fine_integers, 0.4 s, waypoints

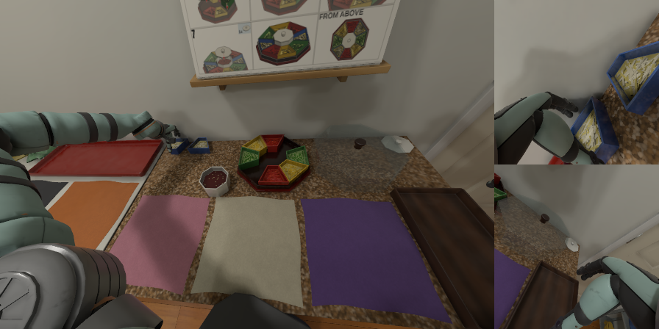R 479 -270 975, 0 0 -100, 100 0 0, 81, tips 13 -10 103, 18 89 104, 3 89 105. L 528 585 844, 3 23 -97, -94 -32 -10, 77, tips 13 6 104, 18 -84 106, 4 -84 105. Base. Head 26 36. Camera 198 39 1264, 57 35 -74, 42 -90 -11
47946,-26950,97523,-22200,-22210,30,8060,1260,-1025,10333,1784,8897,10429,338,8945,10526,52833,58469,84434,-23977,16903,1610,7705,1255,575,10442,1815,-8403,10565,359,-8377,10472,0,0,0,4507,6210

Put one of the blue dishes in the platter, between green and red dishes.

47962,-26929,97523,-22202,-22213,15,8060,1259,-1023,10334,1785,8896,10429,338,8944,10527,52839,58457,82903,-23984,16907,1620,7695,1261,577,10446,1810,-8398,10567,359,-8491,10576,0,1,0,4502,6211
